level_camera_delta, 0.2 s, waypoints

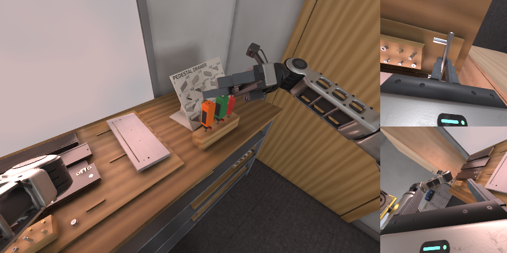R 54 160 312, -96 8 -25, -15 64 76, 110. L -552 473 -7, -2 100 -2, -77 -3 -64, 11. Base. Camera 540, 0 66 75, 100 0 0

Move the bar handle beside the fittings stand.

R500500500500500500501 L501529500502500498489 B500500500
